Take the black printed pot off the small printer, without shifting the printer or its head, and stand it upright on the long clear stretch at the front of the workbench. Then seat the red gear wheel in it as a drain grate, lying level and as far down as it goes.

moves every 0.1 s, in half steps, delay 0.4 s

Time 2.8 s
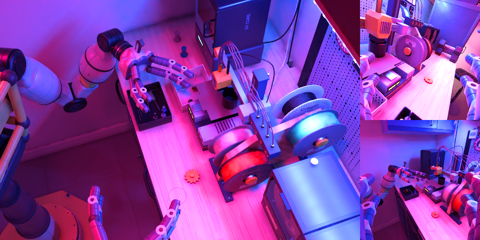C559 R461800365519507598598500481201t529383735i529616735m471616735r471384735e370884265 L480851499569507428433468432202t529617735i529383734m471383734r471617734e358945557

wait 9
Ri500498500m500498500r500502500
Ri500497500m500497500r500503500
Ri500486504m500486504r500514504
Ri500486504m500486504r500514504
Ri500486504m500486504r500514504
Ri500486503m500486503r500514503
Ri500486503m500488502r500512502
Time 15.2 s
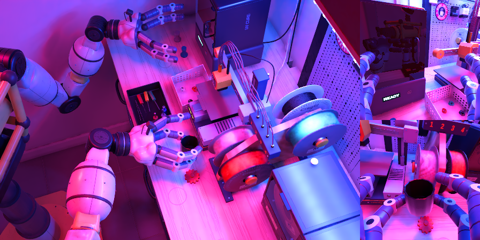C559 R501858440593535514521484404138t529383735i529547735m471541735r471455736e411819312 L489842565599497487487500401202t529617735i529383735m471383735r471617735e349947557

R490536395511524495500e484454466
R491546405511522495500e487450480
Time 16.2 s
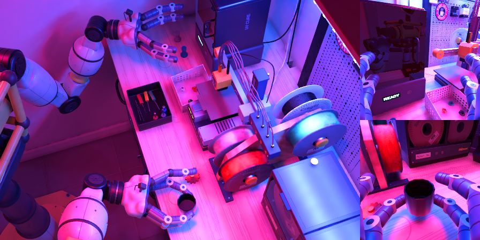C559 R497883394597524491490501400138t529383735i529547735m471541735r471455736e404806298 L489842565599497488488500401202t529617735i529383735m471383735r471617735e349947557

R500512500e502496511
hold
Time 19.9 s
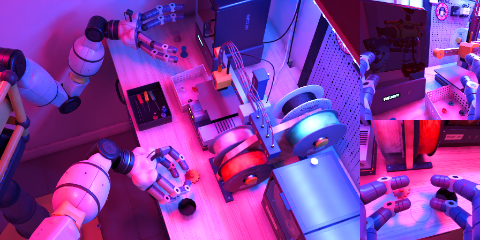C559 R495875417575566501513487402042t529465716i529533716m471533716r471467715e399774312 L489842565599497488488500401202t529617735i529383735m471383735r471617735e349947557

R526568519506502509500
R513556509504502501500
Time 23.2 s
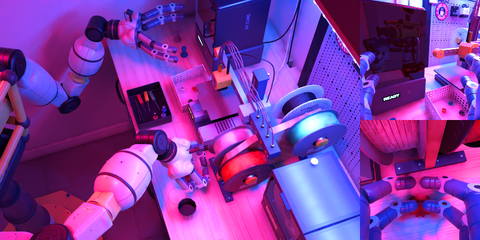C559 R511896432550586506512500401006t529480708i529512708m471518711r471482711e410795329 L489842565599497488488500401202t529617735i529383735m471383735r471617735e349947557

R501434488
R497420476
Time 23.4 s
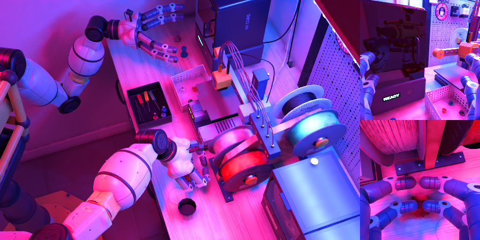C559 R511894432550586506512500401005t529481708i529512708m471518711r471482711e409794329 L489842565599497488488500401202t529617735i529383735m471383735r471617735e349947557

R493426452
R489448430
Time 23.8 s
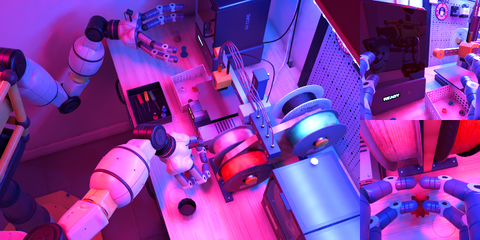C559 R510883431550586506512500401005t529481708i529512708m471518711r471482711e408789328 L489842565599497488487500401202t529617735i529383735m471383735r471617735e349947557

R486510405e475496419
R488512410e475500426
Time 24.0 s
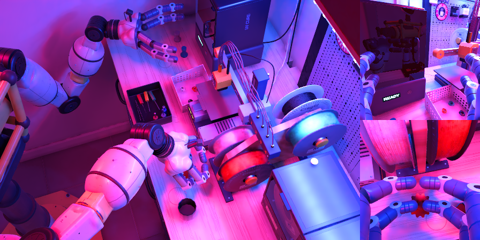C559 R509875425550586506512500401005t529481708i529512708m471518711r471482711e406784323 L489842565599497487487500401202t529617735i529383735m471383735r471617735e349947557

R491514427e479504441
R493514450e487506462
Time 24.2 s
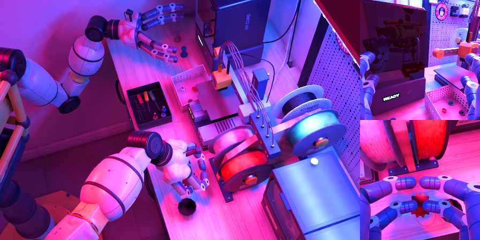C559 R508873416551586506512500401005t529481708i529512708m471518711r471482711e403782315 L489842565599497487487500401202t529617735i529383735m471383735r471617735e349947557

R495514471e494506479
R497514483e498504492
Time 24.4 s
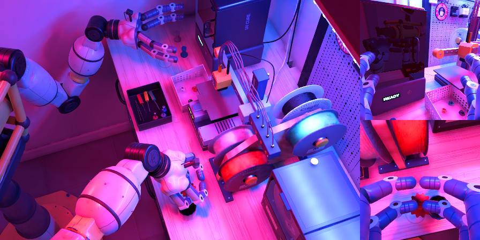C559 R506874406551586506512500401005t529481708i529512708m471518711r471482711e400781306 L489842565599497487487500401202t529617735i529383735m471383735r471617735e349947557

R498510492
hold
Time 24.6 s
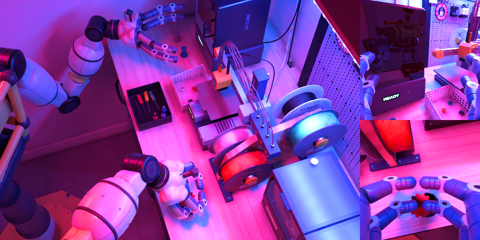C559 R505876399551586507512500401005t529481708i529512708m471518711r471482711e398782299 L489842564599497487487500401202t529617735i529383735m471383735r471617735e349947557

hold
hold
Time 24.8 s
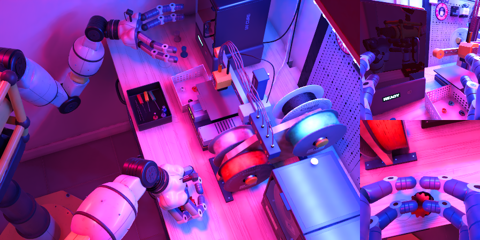C559 R505877396550586507512500401005t529481708i529512708m471518711r471482711e397783296 L489842565599497487487500401202t529617735i529383735m471383735r471617735e349947557

hold
hold
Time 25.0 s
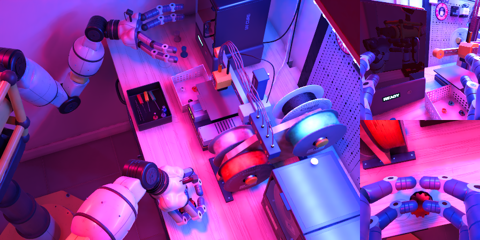C559 R505878396550586506512500401005t529481708i529512708m471518711r471482711e397783295 L489842565599497488487500401202t529617735i529383735m471383735r471617735e349947557

hold
hold
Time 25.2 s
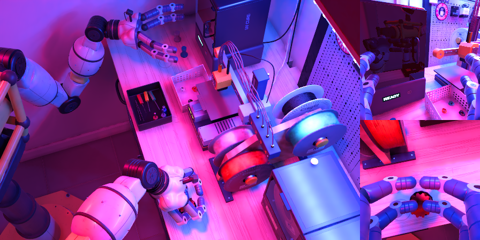C559 R505878396550586506512500401005t529481708i529512708m471518711r471482711e397783295 L489842565599497488488500401202t529617735i529383735m471383735r471617735e349947557

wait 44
R501504498
R505506496
R504510498
R501512498
R498516499
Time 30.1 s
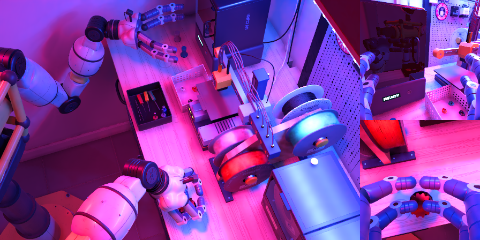C559 R505878396550586506512500401005t529481708i529512708m471518711r471482711e397783296 L489842565599497488488500401202t529617735i529383735m471383735r471617735e349947557

R500516500
R500516500
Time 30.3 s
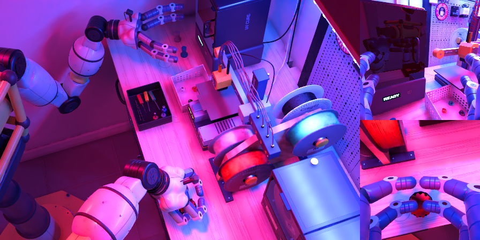C559 R506879395550587506512500401005t529481708i529512708m471518711r471482711e397783296 L489842565599497488488500401202t529617735i529383735m471383735r471617735e349947557

R499514502
R500512500
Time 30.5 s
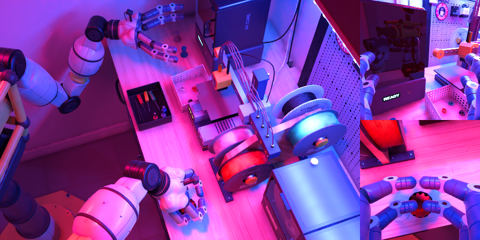C559 R505880395550587506512500401005t529481708i529512708m471518711r471482711e397784296 L489842565599497488488500401202t529617735i529383735m471383735r471617735e349947557

R500508500
hold
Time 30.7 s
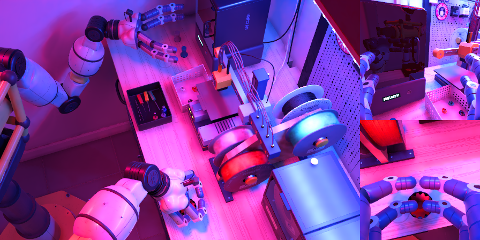C559 R505882395550587506512500401005t529481708i529512708m471518711r471482711e397785296 L489842565599497488488500401202t529617735i529383735m471383735r471617735e349947557

hold
hold
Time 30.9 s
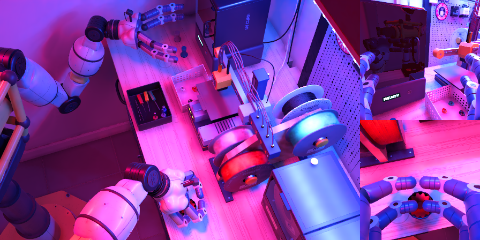C559 R505884395550587506512500401005t529481708i529512708m471518711r471482711e398786295 L489842565599497488488500401202t529617735i529383735m471383735r471617735e349947557

hold
hold
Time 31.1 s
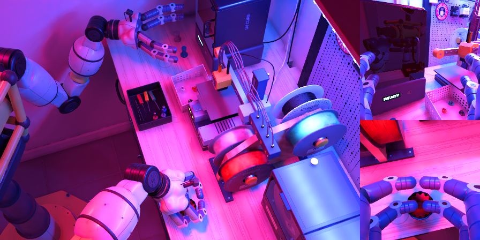C559 R505885395550587506512500401005t529481708i529512708m471518711r471482711e398786295 L489842565599497488488500401202t529617735i529383735m471383735r471617735e349947557

hold
hold
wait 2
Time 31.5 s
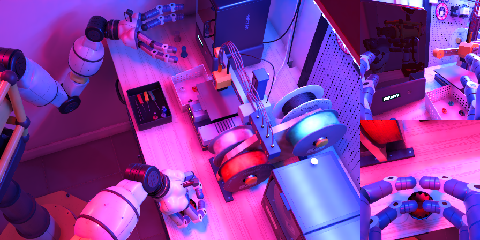C559 R505884395550587506512500401005t529481708i529512708m471518711r471482711e398786295 L489842565599497488488500401202t529617735i529383735m471383735r471617735e349947557

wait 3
Rt500498501i500504501m500497498r500503498
Rt500497502i500509502m500503499r500498499
Rt500497502i500510503m500505500r500495500
Rt500498501i500507502m500505500
hold
Rm500501500
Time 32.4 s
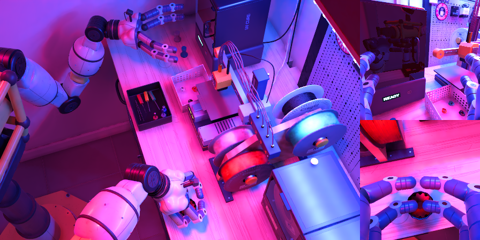C559 R505884395550587506512500401008t529480709i529514708m471518711r471482711e398786295 L489842565599497488488500401202t529617735i529383735m471383735r471617735e349947557

hold
R500498500
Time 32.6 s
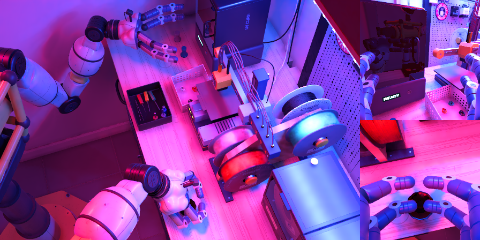C559 R505884395550587506512500401017t529478710i529521710m471521710r471479710e398786295 L489842565599497488488500401202t529617735i529383735m471383735r471617735e349947557

R500494500
R500484500
R500468500
R500454500
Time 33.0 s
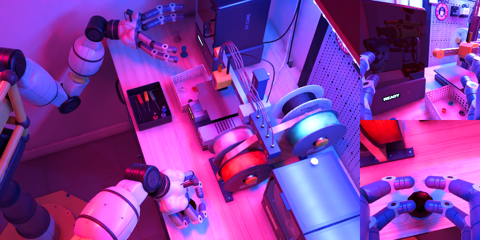C559 R505884395550587506512500401019t529477710i529522710m471523710r471477711e398786295 L489842565599497488488500401202t529617735i529383735m471383735r471617735e349947557

R500440500
R500446500e489472502
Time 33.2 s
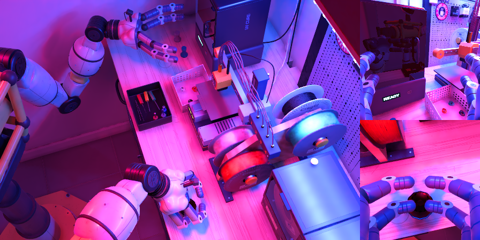C559 R505884395550587506512500401019t529477710i529522710m471523710r471477711e398786295 L489842565599497488488500401202t529617735i529383735m471383735r471617735e349947557

R502468501
R502490501
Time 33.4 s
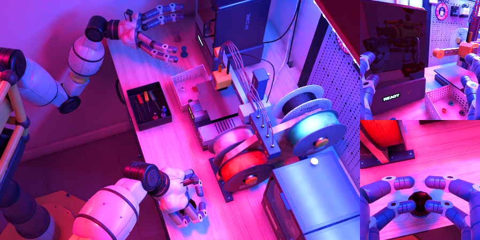C559 R505880395550586506512500401019t529477710i529522710m471523710r471477711e397785295 L489842565599497488488500401202t529617735i529383735m471383735r471617735e349947557

hold
hold
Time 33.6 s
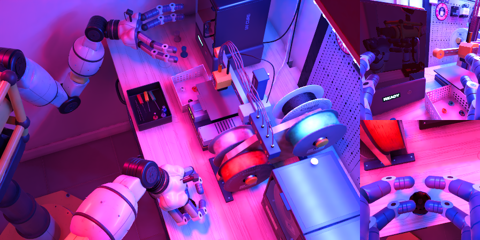C559 R505873395550586506512500401019t529477710i529522710m471523710r471477711e396782295 L489842565599497488488500401202t529617735i529383735m471383735r471617735e349947557

hold
R493474500502500497500t500497500i500504500m500503500r500496500
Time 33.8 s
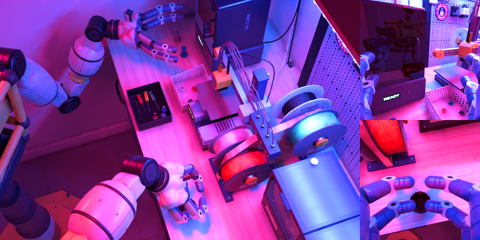C559 R505870395550587506512500401019t529477710i529522710m471523710r471477711e395780295 L489842565599497488488500401202t529617735i529383735m471383735r471617735e349947557

R485450497501500491500t500486501i500516503m500515503r500485503
R463434495502500479500t500484512i500521521m500521521r500479521
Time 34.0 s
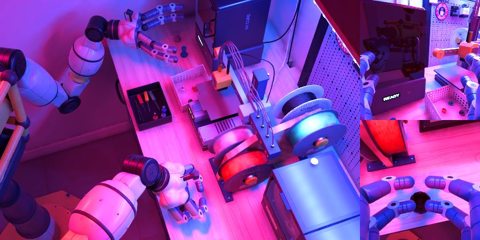C559 R506871395550587506512500401019t529477710i529522710m471523710r471477711e395780296 L489842565599497488488500401202t529617735i529383735m471383735r471617735e349947557

R444442494503500471500t500467523i500526520m500527520r500474520
R435460493505500467500t500462520i500534515m500534515r500466515
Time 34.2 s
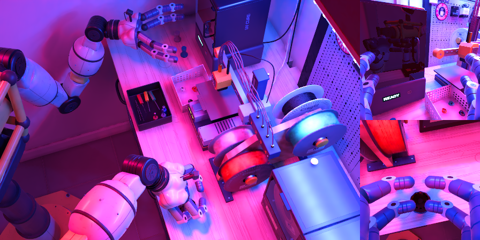C559 R505871395550586506512500401020t529477710i529523710m471523710r471477711e395780296 L489842565599497488488500401202t529617735i529383735m471383735r471617735e349947557

R438474492504500469500t500463509i500539506m500539506r500461506
R450486496502498475500t500464501i500541502m500541502r500459502e470486466
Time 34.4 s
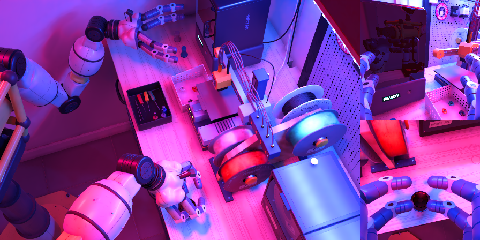C559 R503864395554584506512500401039t529468712i529532714m471532713r471468714e393777294 L489842565599497487487500401202t529617735i529383735m471383735r471617735e349947557

R463492497502498482500t500464500i500532501m500532501r500468501e481492478
R481498499t500469500i500532500m500532500r500468500
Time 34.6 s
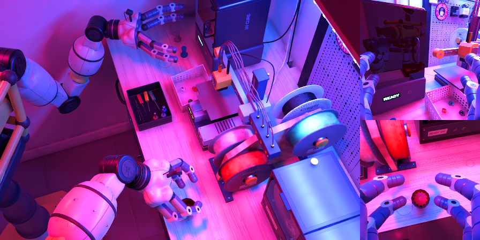C559 R498858394564577507512500401078t529446730i529550731m471550730r471450731e388773289 L489842565599497487487500401202t529617735i529383735m471383735r471617735e349947557

Rt500481499i500521499r500478499
R502502501499500502500t500493500i500511499m500511499r500489499
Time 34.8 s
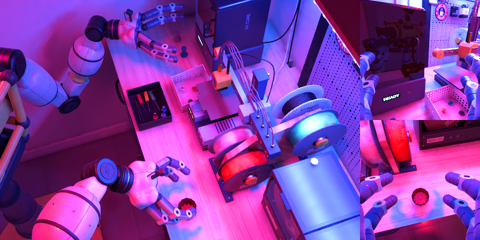C559 R491855394572568509512500401130t529421735i529578735m471577735r471423735e384770283 L489842565599497487487500401202t529617735i529383735m471383735r471617735e349947557

hold
Rt500499500
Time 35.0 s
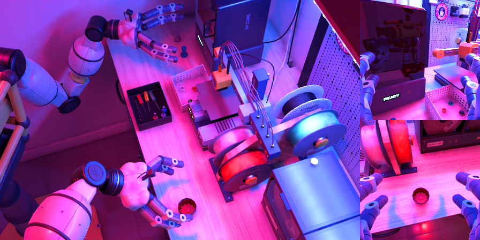C559 R488854394576564510512500401179t529395735i529600735m471600735r471400736e382770280 L489842565599497487487500401202t529617735i529383735m471383735r471617735e349947557

Rt500500499
Rt500501500
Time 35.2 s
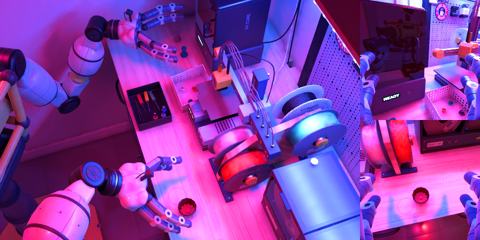C559 R488854394576564510512500401201t529384734i529615735m471616735r471384735e381770280 L489842565599497488487500401202t529617735i529383735m471383735r471617735e349947557

hold
hold
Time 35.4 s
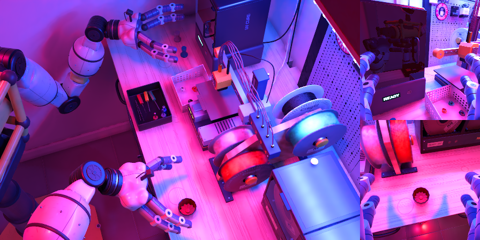C559 R488854394576564510512500401201t529383735i529617734m471616735r471383735e381770280 L489842565599497488487500401202t529617735i529383735m471383735r471617735e349947557

Rt500499500
hold
